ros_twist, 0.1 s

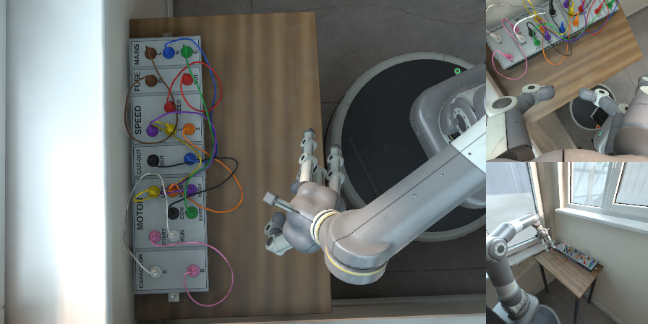R 532 -14 243, 16 -38 -91, -82 -56 9, 40, tips 0 -33 158, 30 124 157, 0 30 160, -30 124 157. Base. Camera 614 12 1373, -4 -11 -99, -90 43 -1

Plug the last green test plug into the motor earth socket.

finished: true
